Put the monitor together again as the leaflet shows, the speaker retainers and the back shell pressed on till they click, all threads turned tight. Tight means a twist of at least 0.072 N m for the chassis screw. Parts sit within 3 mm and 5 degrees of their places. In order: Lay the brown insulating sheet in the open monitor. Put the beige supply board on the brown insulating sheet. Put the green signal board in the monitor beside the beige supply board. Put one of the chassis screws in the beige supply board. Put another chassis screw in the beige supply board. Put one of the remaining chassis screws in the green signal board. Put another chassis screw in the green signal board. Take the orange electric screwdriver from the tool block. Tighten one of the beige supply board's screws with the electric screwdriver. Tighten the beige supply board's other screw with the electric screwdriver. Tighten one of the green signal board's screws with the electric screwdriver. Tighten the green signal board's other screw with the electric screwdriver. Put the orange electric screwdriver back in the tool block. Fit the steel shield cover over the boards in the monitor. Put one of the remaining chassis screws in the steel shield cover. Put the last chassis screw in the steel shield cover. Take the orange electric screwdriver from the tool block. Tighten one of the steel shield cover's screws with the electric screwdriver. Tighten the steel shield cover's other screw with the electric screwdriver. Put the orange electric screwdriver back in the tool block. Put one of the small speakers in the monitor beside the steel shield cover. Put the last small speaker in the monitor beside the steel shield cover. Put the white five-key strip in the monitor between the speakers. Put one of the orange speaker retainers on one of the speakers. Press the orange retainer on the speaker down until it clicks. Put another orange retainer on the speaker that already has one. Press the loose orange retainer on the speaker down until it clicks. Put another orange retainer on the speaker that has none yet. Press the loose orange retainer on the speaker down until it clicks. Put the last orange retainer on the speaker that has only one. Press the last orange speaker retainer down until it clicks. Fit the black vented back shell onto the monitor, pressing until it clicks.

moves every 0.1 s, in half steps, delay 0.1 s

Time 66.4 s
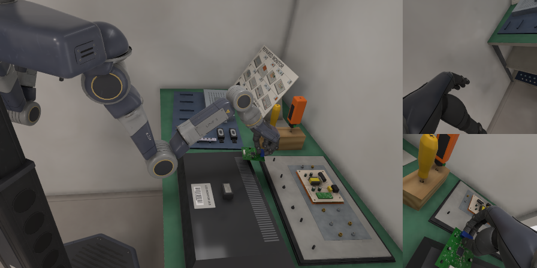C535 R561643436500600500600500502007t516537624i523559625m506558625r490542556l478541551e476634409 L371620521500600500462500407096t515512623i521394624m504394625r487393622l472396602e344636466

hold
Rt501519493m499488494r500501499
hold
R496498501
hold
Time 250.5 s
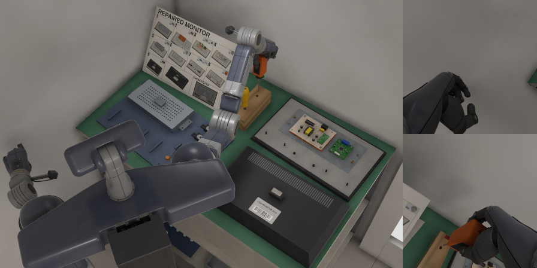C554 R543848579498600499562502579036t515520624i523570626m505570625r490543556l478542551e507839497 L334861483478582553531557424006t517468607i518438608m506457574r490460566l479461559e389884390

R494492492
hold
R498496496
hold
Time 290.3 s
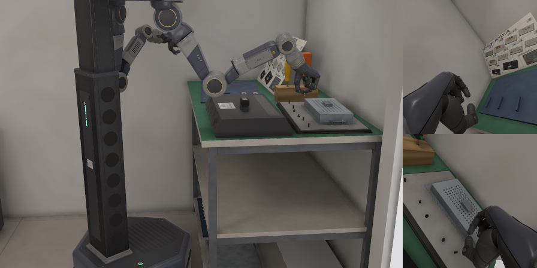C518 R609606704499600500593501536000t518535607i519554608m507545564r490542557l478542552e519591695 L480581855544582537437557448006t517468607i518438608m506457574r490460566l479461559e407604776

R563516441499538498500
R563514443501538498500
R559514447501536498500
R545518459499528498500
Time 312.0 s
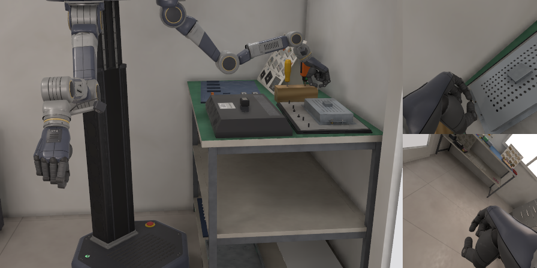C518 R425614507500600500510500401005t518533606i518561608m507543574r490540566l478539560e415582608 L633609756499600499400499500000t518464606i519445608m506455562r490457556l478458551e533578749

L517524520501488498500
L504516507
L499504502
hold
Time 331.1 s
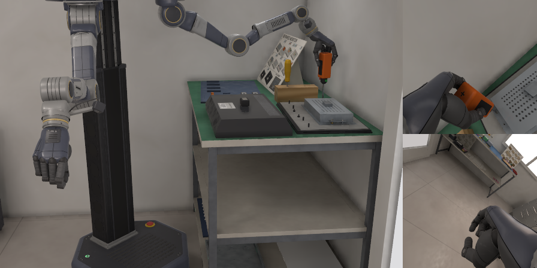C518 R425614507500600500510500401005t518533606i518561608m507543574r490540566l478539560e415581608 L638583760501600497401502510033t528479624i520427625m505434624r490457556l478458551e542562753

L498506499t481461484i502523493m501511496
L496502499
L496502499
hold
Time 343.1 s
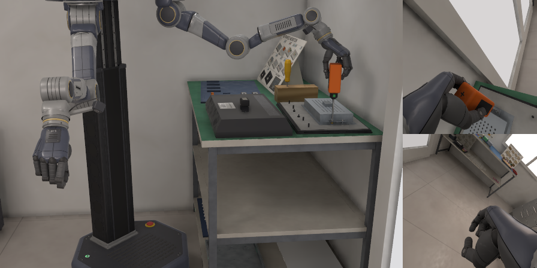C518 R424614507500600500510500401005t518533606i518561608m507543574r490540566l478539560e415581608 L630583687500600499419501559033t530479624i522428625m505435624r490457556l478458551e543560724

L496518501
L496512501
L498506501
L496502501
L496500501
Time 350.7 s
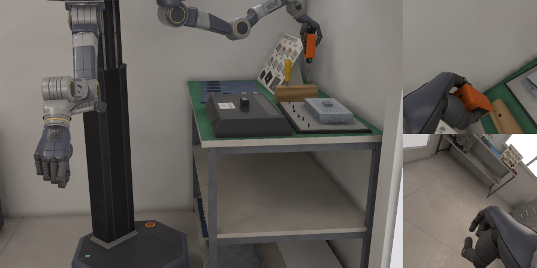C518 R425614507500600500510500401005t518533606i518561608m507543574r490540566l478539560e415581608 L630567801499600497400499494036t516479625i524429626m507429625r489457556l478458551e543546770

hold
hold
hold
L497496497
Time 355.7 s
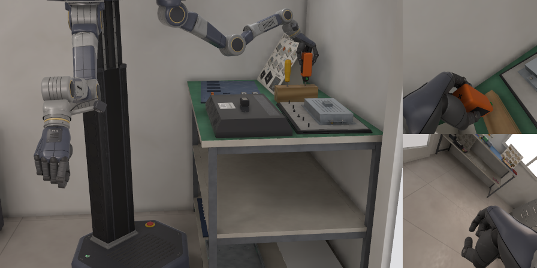C518 R425614507500600500510500401005t518533606i518561608m507543574r490540566l478539560e415581608 L627588800500600500400500492036t515479624i524428626m506429626r489457556l478458551e538563766

L498498499t502469491i498516496m500515495
Lt501489498i499506499m500505499
Lt500501500i500499500m500499500
Lt500502500i500498500m500498500
Lt500502500i500496500m500497500
Lt500503500i500496500m500496500
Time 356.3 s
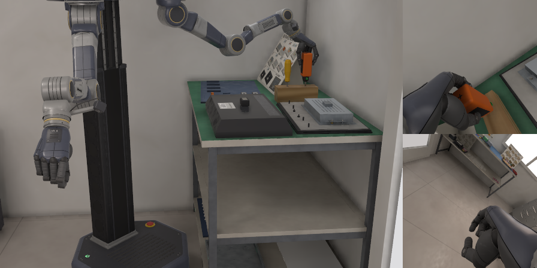C518 R425614507500600500510500401005t518533606i518561608m507543574r490540566l478539560e415581608 L627588800500600500400500492041t515482625i524426626m506427626r489457556l478458551e538563766

Lt500510499i500489499m500489499r500501502l501502502
Lt500512499i500489499m500488499r500502506l500501503
Lt500508500i500492500r500501504l501502505
Ll500501503
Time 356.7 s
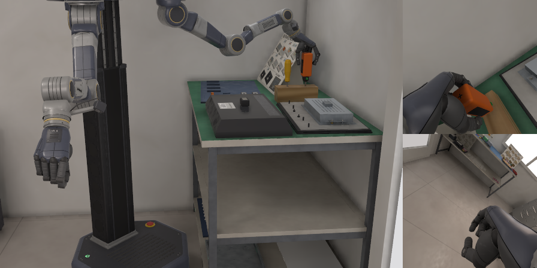C518 R425614507500600500510500401005t518533606i518561608m507543574r490540566l478539560e415581608 L627588800500600500400500492062t515492624i524415625m506415625r490459560l478459554e538563766

Lm500499500r500500502l500500502
Ll500500502
L498496501
L498482501r500500502l501500502
L498468501
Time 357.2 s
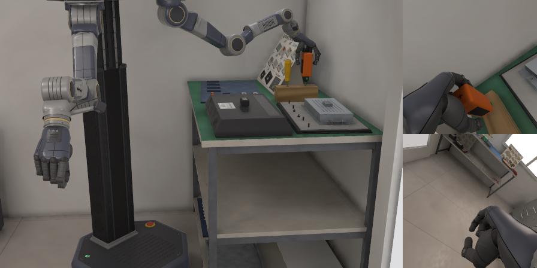C518 R425614507500600500510500401005t518533606i518561608m507543574r490540566l478539560e415581608 L627588800500600500400500492065t515493624i524414626m506413625r490459563l478460557e538563766

L498452501r500500502l501500501
L496442501t500496500i500503500m500504500r500501502l501501502
L496436501t500488500i500511500m500512500
L498438499t500488500m500512500
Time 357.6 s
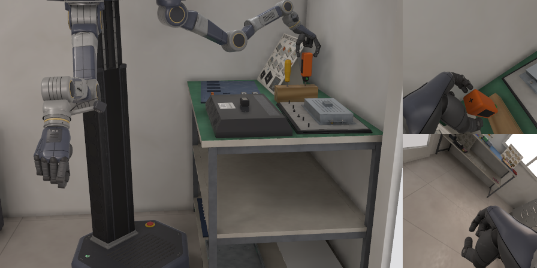C518 R425614507500600500510500401005t518533606i518561608m507543574r490540566l478539560e415581608 L627577801500600500400500492061t515491624i524415626m506415625r490460565l479461559e540559767

L498448499t500499500i499500500m500501500
L498460501t500490499i499504499m500504499r500500499l500500499
L498478501t500499500i500504500m500503500r501500500
Lt500497500i500505500
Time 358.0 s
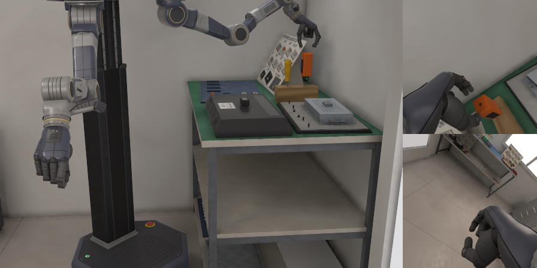C518 R425614507500600500510500401005t518533606i518561608m507543574r490540566l478539560e415581608 L627567800500600500400500492043t515481624i523423625m506423625r490460565l479461559e542553768

Lt500493499i500504499m500504499
Lt501480496i499509498m500509498r500500498l500499498
Lt500501500i501500500m500500501r499500501l500500501
Lt500507501i501498501m500497501l500500501
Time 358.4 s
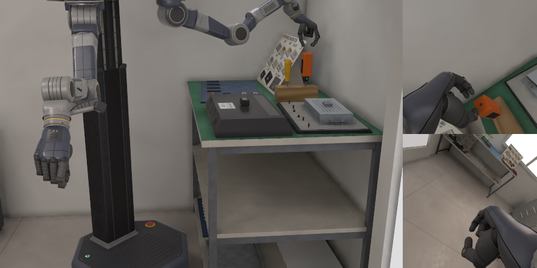C518 R425614507500600500510500401005t518533606i518561608m507543574r490540566l478539560e415581608 L627567800500600500400500492023t516469622i523431624m506431624r491460565l479461558e542552768

L498498501
hold
hold
L498500501
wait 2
B501498504
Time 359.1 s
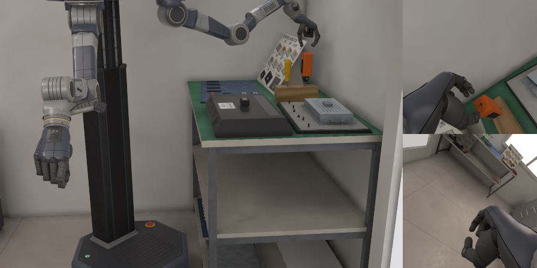C518 R425614507500600500510500401005t518533606i518561608m507543574r490540566l478539560e415581608 L627567801500600500400500492038t515480624i524427625m506426625r490460566l478461560e542552768

B503492516
B506484533
B510477549
B513472559
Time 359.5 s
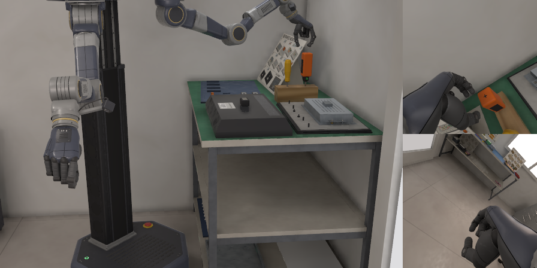C518 R434614504500600500515500401005t518533606i518561608m507543574r490540566l478539560e419581604 L622568808500600499401500487038t515480624i524427625m506426625r490460566l478461560e538552770

B514469565
B513469565
B512472559
B510478549
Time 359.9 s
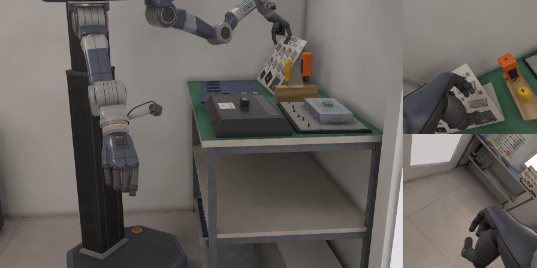C518 R470614495500600500534500406005t518533606i518561608m507543574r490540566l478539560e436581591 L597567828500600500405500468038t515480624i524427625m506426625r490460566l478461560e522552777

B507484535
B503492518
hold
hold
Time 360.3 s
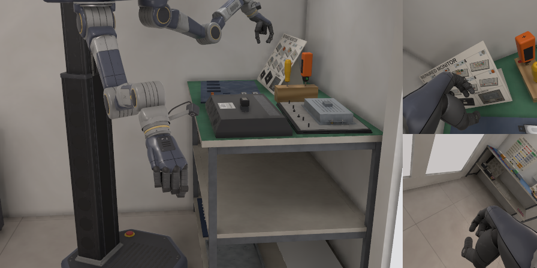C518 R492614493500600500544500410005t518533606i518561608m507543574r490540566l478539560e448581585 L581567838500600500409500458038t515480624i524427625m506426625r490460566l478461560e512552779

hold
hold
hold
hold
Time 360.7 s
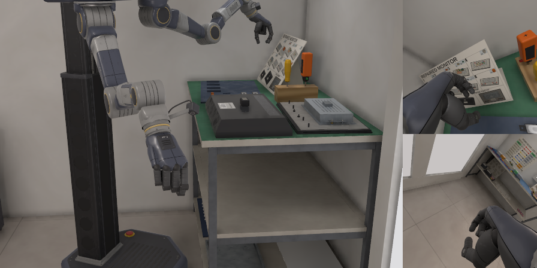C518 R491614494500600500544500410005t518533606i518561608m507543574r490540566l478539560e448581585 L581567839500600500409500458038t515480624i524427625m506426625r490460566l478461560e512552779

hold
hold
L490510493500504500500
L482526482500508500500
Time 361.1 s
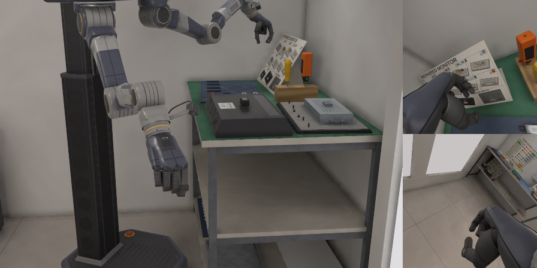C518 R491614494500600500544500410005t518533606i518561608m507543574r490540566l478539560e447581585 L581567839500600500409500458038t515480624i524427625m506426625r490460566l478461560e512552779

L473546471500512500500
L463560462500516500500
L457572454500520500500
L454578451500522500500
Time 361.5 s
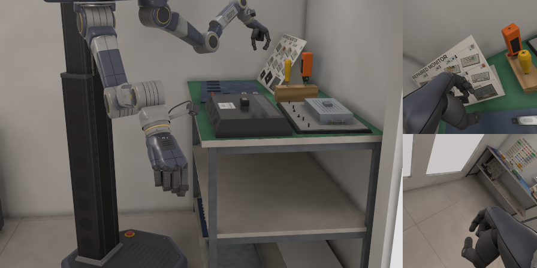C518 R491614494500600500544500410005t518533606i518561608m507543574r490540566l478539560e447581585 L576576833500600500406500466038t515480624i524427625m506426625r490460566l478461560e509564775

L454580451500522500500
L454580451498524499500
L454580451498524501500
L453580453499522502500
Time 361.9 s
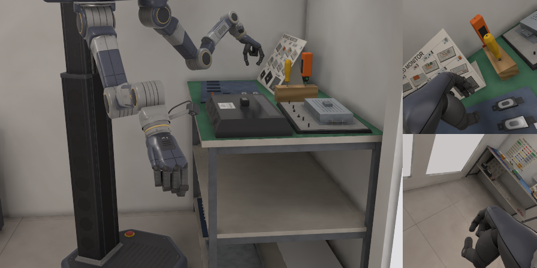C518 R491614494500600500544500410005t518533606i518561608m507543574r490540566l478539560e447581585 L566594822501600500402501483038t515480624i524427625m506426625r490460566l478461560e501580767

L457576454500520500500
L462570460500518500500
L476554476
L488540492498504501500
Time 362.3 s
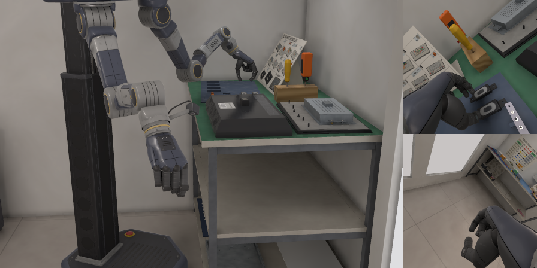C518 R491614494500600500544500410005t518533606i518561608m507543574r490540566l478539560e448581585 L557611812500600501400500498038t515480624i524427625m506426625r490460566l478461560e491591758

L496522499
hold
hold
L498498499
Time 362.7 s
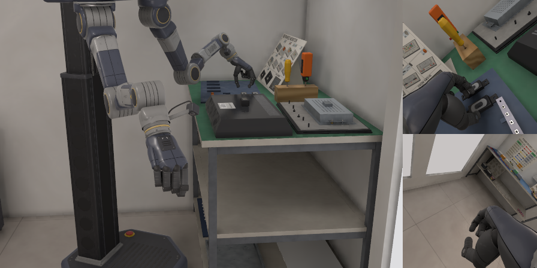C518 R491614494500600500544500410005t518533606i518561608m507543574r490540566l478539560e448581585 L556616811500600500400500500038t515480624i524427625m506426625r490460566l478461560e489593757

L498498499
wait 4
L499498502
hold
hold
hold
L499514502
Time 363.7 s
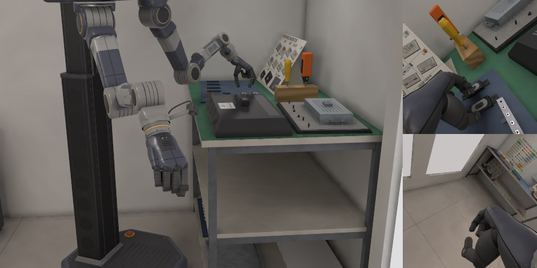C518 R491614494500600500544500410005t518533606i518561608m507543574r490540566l478539560e448581585 L556616811500600500400500500038t515480624i524427625m506426625r490460566l478461560e490593757

L499530504501502498500
L499538504
L499538504
L498534501
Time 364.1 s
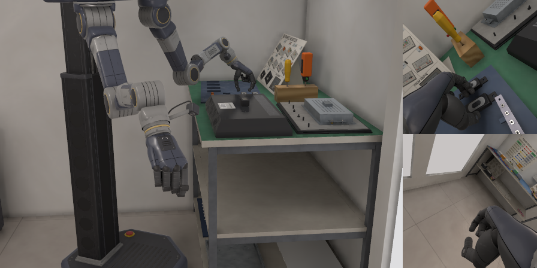C518 R491614494500600500544500410005t518533606i518561608m507543574r490540566l478539560e448581585 L556622812500600500400500501038t515480624i524427625m506426625r490460566l478461560e489593756

L498528501
L498516499
hold
hold
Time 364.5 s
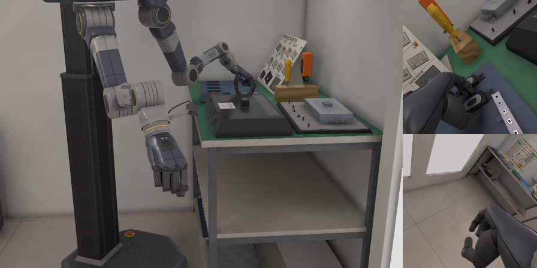C518 R491614494500600500544500410005t518533606i518561608m507543574r490540566l478539560e448581585 L556626812501600500400501501038t515480624i524427625m506426625r490460566l478461560e488594755

Lt500495500i500505500m500503501
Lm500504500
Lt500495500i500505500m500504500
Lt500496500i500506500m500505500
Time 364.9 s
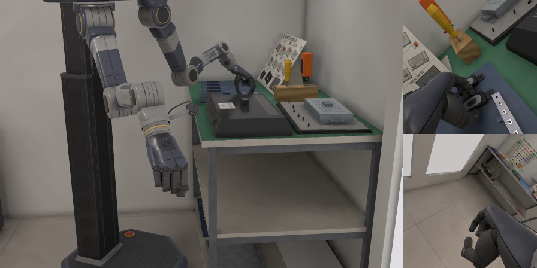C518 R491614494500600500544500410005t518533606i518561608m507543574r490540566l478539560e448581585 L556626812502600500400502501030t515476624i524432625m506429625r490460566l478461560e487594755

Lt500496500i500505500m500504501
Lt500499500i499501500m500503501
Li499502499m500499500
Lt500491498i499505499m500501499r500500498l500500499
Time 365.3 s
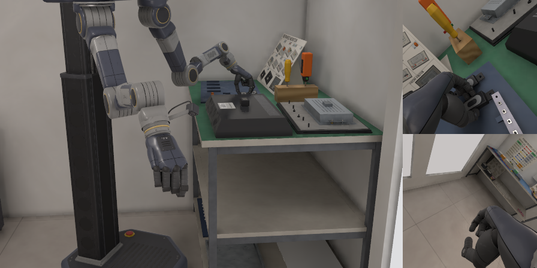C518 R491614494500600500544500410005t518533606i518561608m507543574r490540566l478539560e448581585 L556626812502600500400502501026t515475625i524434626m506434625r490460566l478461560e487594755

Lt501483496i499509498m500505498r500500497l501500497
Lt502479494i499511497m500507498
Lr500500497l501499497
Lt502479494i498512497m500508498r500500497l501499497
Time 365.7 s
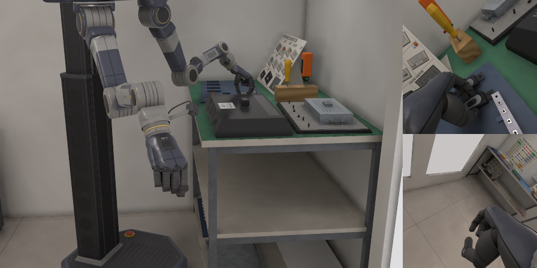C518 R491614494500600500544500410005t518533606i518561608m507543574r490540566l478539560e448581585 L556626812501600500400501500023t515473624i524435626m506435624r490460564l479461557e487594755

hold
Lm499508497r500500497l500500498
hold
Lr500499497l500500498
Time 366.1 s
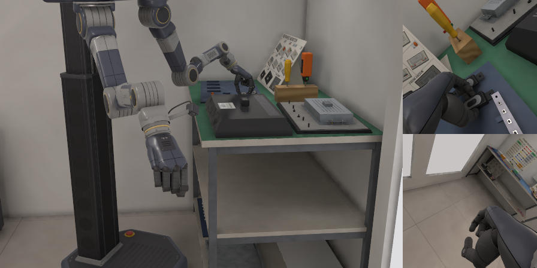C518 R491614494500600500544500410005t518533606i518561608m507543574r490540566l478539560e448581585 L556627812501600500400501501023t515473624i523436626m506435625r490460560l479460554e487594755

hold
L499502502
L501494502r500499498l500499499
L504480501
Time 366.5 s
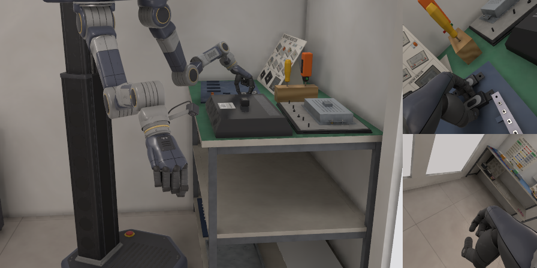C518 R491614494500600500544500410005t518533606i518561608m507543574r490540566l478539560e448581585 L556626812501600500400501501023t515473624i523436626m506435625r490459558l479460552e488594755

L505460497
L510444488i499511496r500499499l500499499
L526438470
L541436452
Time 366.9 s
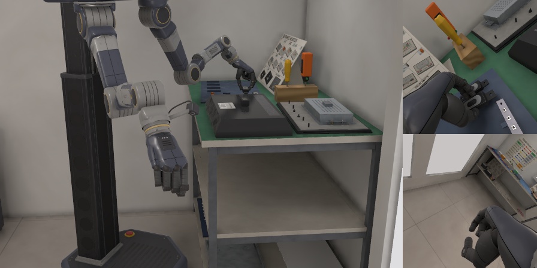C518 R491614494500600500544500410005t518533606i518561608m507543574r490540566l478539560e448581585 L559618810501600500400501501023t515473624i524436626m506435625r490458556l478459551e489593756

L549438441500498500500
L552444436
L560452430
L563464427
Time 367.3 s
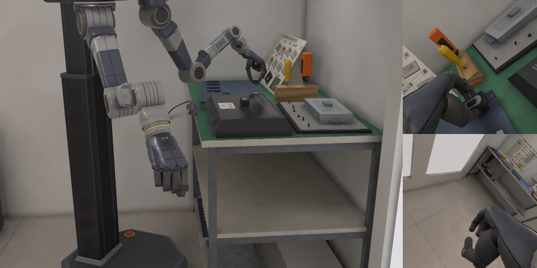C518 R491614494500600500544500410005t518533606i518561608m507543574r490540566l478539560e448581585 L570605797500600500400500500023t515473624i524436625m506435625r490458556l478458551e495591754

L564480423
L564498423
L564514423500498500500
L564526425
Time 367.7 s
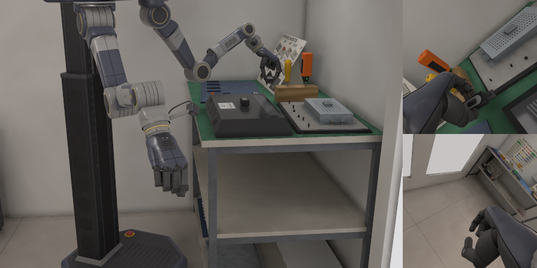C518 R491614494500600500544500410005t518533606i518561608m507543574r490540566l478539560e447581585 L585602780500600500400500500023t515473624i524436625m506435625r490458556l478458551e501589750

L561538428
L557548435
L551552440
L542550450
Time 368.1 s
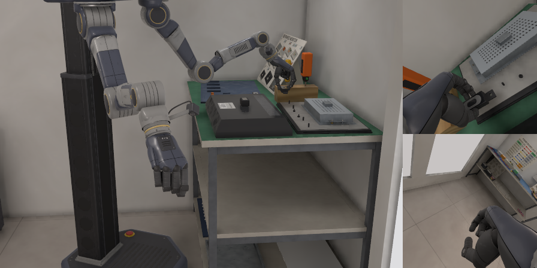C518 R491614494500600500544500410005t518533606i518561608m507543574r490540566l478539560e447581585 L598611765500600500400500499023t515473624i524436625m506435625r490458556l478458551e504588744

L529538465
L516522482
L506508493
hold
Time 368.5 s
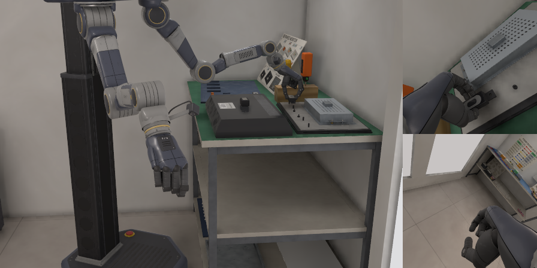C518 R491614494500600500544500410005t518533606i518561608m507543574r490540566l478539560e447581585 L604619758500600500400500499023t515473624i524436625m506435625r490458556l478458551e506587741

L498498501
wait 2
L498498501500498500500
L498500501
L498504499498498499500
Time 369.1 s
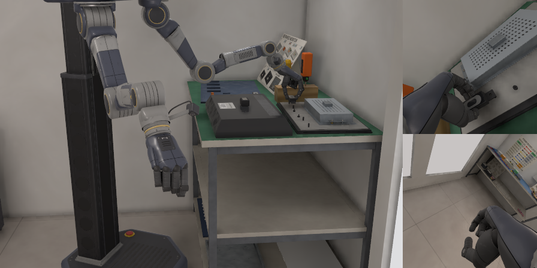C518 R491614494500600500544500410005t518533606i518561608m507543574r490540566l478539560e447581585 L604619758500600500400500498023t515473624i524436625m506435625r490458556l478458551e506587741

L498508499498496499500
L498508499
L498508499500498500500
L498508501500498500500
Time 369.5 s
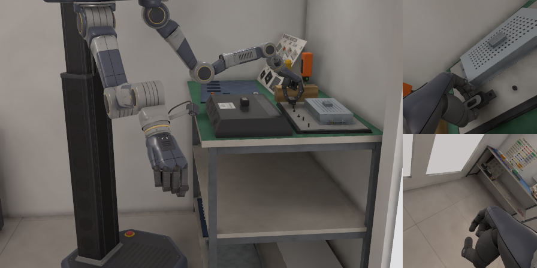C518 R491614494500600500544500410005t518533606i518561608m507543574r490540566l478539560e447581585 L604620757500600499400500496023t515473624i524436625m506435625r490458556l478458551e505588741

L498508501
L498510501
L498510501
L498510499
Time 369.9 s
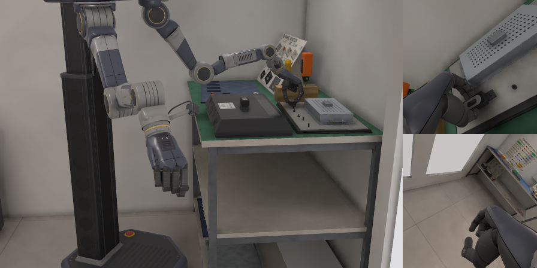C518 R491614494500600500544500410005t518533606i518561608m507543574r490540566l478539560e447581585 L604623757500600499400500495023t515473624i524436625m506435625r490458556l478458551e505588740

L498508499
L498508501
L498506501
hold
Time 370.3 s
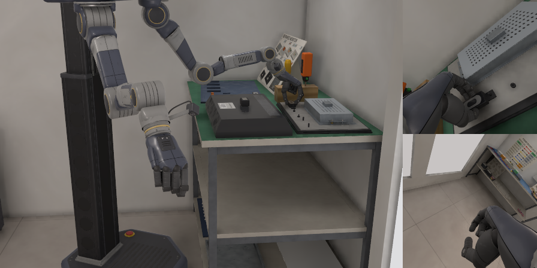C518 R491614494500600500544500410005t518533606i518561608m507543574r490540566l478539560e447581585 L604624757500600500400500495023t515473624i524436625m506435624r490458556l478458551e504589740

hold
Lt501487497i499506499m500504499r500499500
Lt500498500i500501500m500501500r500499500
Lt500501500i500499500m500499500r500501500
Lt500502500i500498500m500498500r500501500
Lt500503500i500497500m500496500
Lt500505500i500493500m500494500r500500501l500501501
Lt500504499r500502503
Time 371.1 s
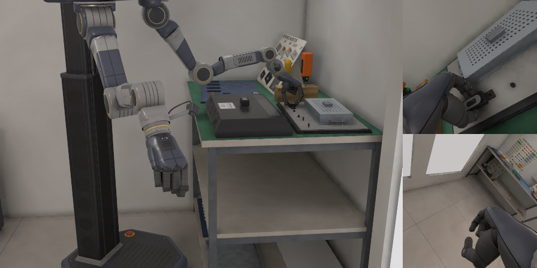C518 R491614494500600500544500410005t518533606i518561608m507543574r490540566l478539560e447581585 L604625757500600500400500495029t515477625i524433626m506432625r490458556l478458551e504589740

Lt500502499r500501506l501502505
Lr500501504l501501503
Lt501499500r500500503l501501505
L499492502r500500502l500501504
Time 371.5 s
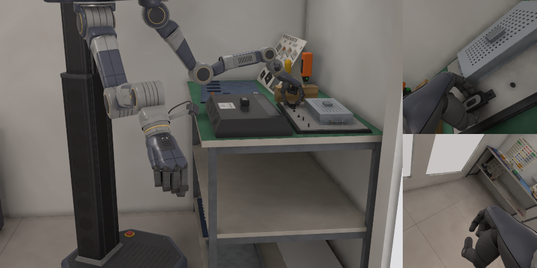C518 R491614494500600500544500410005t518533606i518561608m507543574r490540566l478539560e447581585 L604625757500600500400500495037t515479624i524427626m506428625r490460561l479460555e504589740

L499476502
L493460502t500501501m500499501r500500502l500500502
L479452506r500500502
L457452512t500501500m500499500
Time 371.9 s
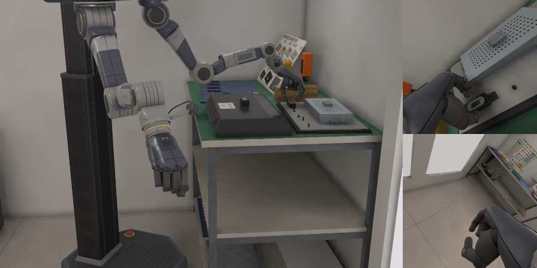C518 R491614494500600500544500410005t518533606i518561608m507543574r490540566l478539560e447581585 L603619758500600500400500495037t515479624i524427626m506427625r490460564l478461559e505588740

L429456521r500500502
L409464532499502502500
L402470544
L406476558499502502500
